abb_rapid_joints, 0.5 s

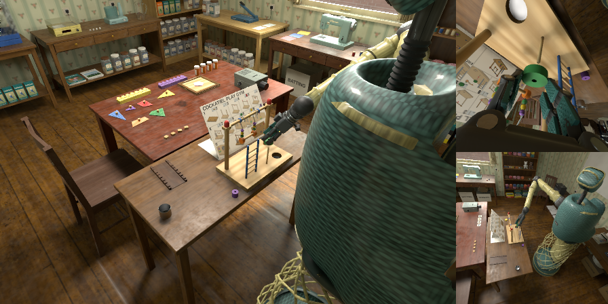R joints 121 72 24 133 34 31 -121, 575 -311 197, 51 29 -81, -50 87 0, 45. Torso joints 802. Base. Camera -87 604 977, 56 -55 -62, -70 -72 0
MoveAbsJ [121.5,72.1,23.5,133.2,33.9,31.0,-121.4], vmax, fine, tool0;
g_MoveTo 44.6;
Set_torso [802.1];
Set_base [0.0,0.0,0.0];

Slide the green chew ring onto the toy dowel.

MoveAbsJ [117.9,72.0,25.2,132.7,29.9,31.1,-118.9], vmax, fine, tool0;
g_MoveTo 34.8;
